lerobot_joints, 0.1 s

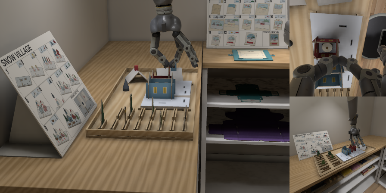R joints -26 49 -53 106 -117 -65 -27, 556 -125 122, -8 1 -100, -99 6 8, 0, tips 0 -10 175, 30 96 176, 0 9 177, -30 95 177. Torso joints 798. Base. Camera 524 1552 531, 7 -95 -31, -100 -7 -2
{"j1.pos": -26.0, "j2.pos": 48.8, "j3.pos": -52.8, "j4.pos": 105.7, "j5.pos": -116.9, "j6.pos": -64.6, "j7.pos": -27.4, "grip.pos": 0, "thumb_x.pos": 0.0, "thumb_y.pos": -10.3, "thumb_z.pos": 174.7, "index_x.pos": 30.3, "index_y.pos": 96.2, "index_z.pos": 175.9, "middle_x.pos": 0.0, "middle_y.pos": 8.8, "middle_z.pos": 177.3, "ring_x.pos": -30.3, "ring_y.pos": 94.5, "ring_z.pos": 176.6, "t1.pos": 797.9, "forward.pos": 0.0, "left.pos": 0.0, "turn_left.pos": 0.0}

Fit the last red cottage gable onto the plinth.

{"j1.pos": -25.6, "j2.pos": 49.5, "j3.pos": -52.2, "j4.pos": 105.8, "j5.pos": -116.4, "j6.pos": -63.8, "j7.pos": -28.0, "grip.pos": 0, "thumb_x.pos": 0.0, "thumb_y.pos": 15.1, "thumb_z.pos": 159.9, "index_x.pos": 30.3, "index_y.pos": 95.8, "index_z.pos": 176.1, "middle_x.pos": 0.0, "middle_y.pos": -31.5, "middle_z.pos": 150.2, "ring_x.pos": -30.3, "ring_y.pos": 94.1, "ring_z.pos": 176.8, "t1.pos": 797.9, "forward.pos": 0.0, "left.pos": 0.0, "turn_left.pos": 0.0}
